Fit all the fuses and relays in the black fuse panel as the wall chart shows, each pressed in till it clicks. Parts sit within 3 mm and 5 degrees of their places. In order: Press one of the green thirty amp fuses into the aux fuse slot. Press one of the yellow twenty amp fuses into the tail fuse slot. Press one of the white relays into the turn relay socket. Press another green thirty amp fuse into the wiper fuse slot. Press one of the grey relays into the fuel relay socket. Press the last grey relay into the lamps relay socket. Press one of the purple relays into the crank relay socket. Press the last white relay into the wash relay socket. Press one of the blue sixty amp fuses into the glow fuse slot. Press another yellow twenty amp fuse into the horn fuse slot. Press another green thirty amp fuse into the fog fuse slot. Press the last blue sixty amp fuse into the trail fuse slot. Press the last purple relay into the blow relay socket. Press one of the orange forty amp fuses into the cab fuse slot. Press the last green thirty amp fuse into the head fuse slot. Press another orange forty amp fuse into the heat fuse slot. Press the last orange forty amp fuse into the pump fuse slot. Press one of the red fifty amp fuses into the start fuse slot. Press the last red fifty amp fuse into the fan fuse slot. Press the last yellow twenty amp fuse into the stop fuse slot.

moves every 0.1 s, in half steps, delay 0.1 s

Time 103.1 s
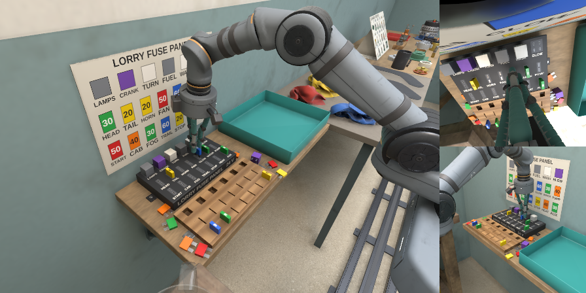C537 R483618403492599507518495598010e538528371

R500518500
R500516500
hold
R500508500
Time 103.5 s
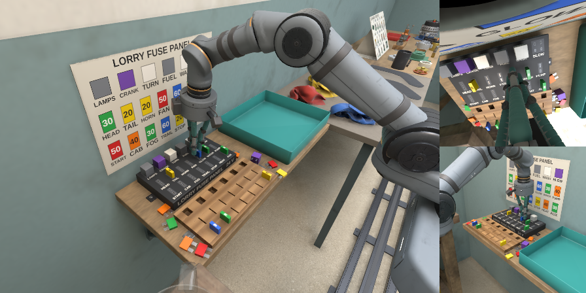C537 R483621403492599506519495598010e538529372

hold
hold
R500514500
R498522500
R498528500
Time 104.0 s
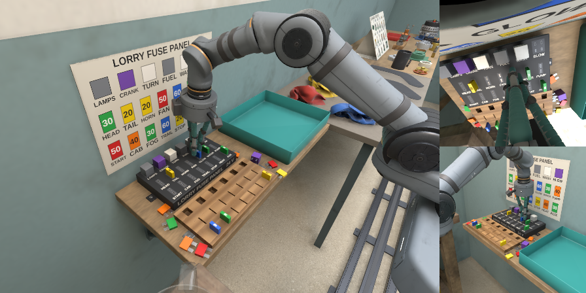C537 R483622403491599506519495598010e538530372

R498530500
R498530500
hold
R498522500
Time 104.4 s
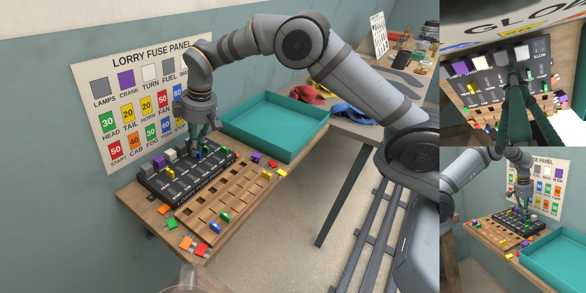C537 R483622403491599507519495598010e537530372

R500512500
R500504500
R500496500
R500494500
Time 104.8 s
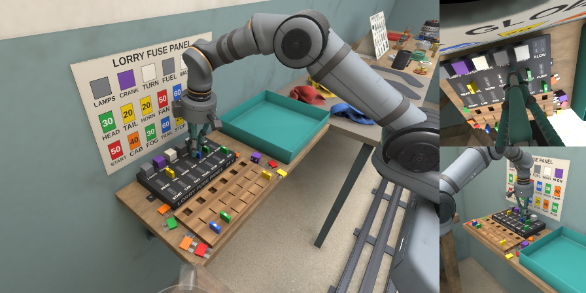C537 R483622403492599506519495598011e538529372

hold
hold
R500498500500500502510
R500500500500500500507
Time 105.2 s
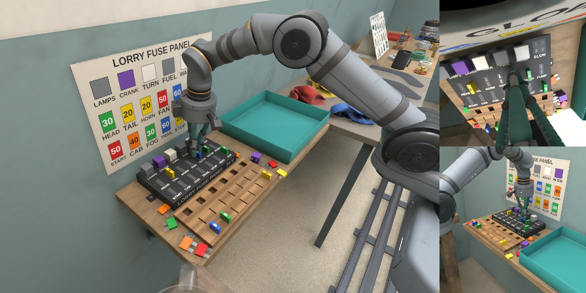C537 R483622403492599506519495598011e538529372

hold
R500504500500500500500
hold
hold
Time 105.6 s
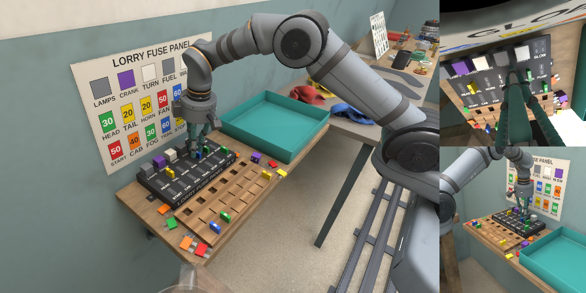C537 R483622403491599506519495598018e538529372

hold
R500500500
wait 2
R500484500
R502468500500500500503
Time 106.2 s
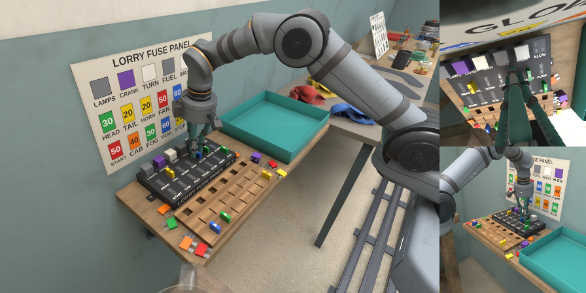C537 R483622403491599506519495598018e538529372

R514468496
R531480490
R560492479
R589498473
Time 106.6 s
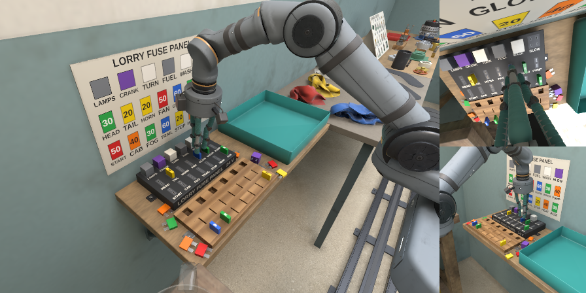C537 R487616401491599507518495598021e541524371

R604500467
R608500464
R610502464
R610502464497498496500
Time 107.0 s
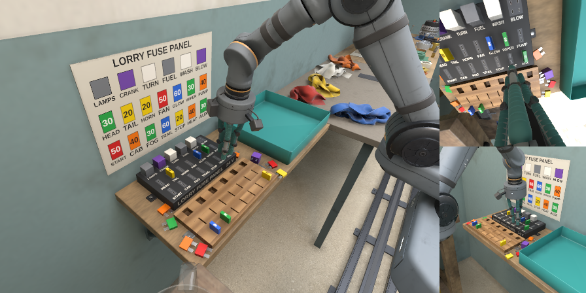C537 R512616393490599507518495598021e560507366

R608502464e573464488
R604504467e569470488
R581512474e546482494
R554520482499500496500e520492499
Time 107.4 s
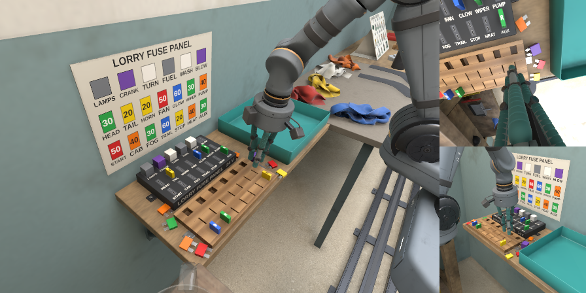C537 R531617387490599507518495598021e572501363

R525524490
R508522497
R500514500
R500506500
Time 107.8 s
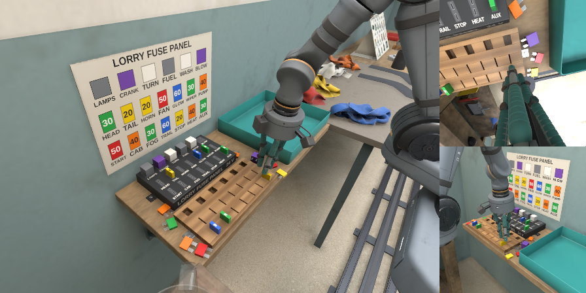C537 R536621385492599507518495598021e574500364

hold
hold
R500508500500502500500
R500518500
R500522500500502500500
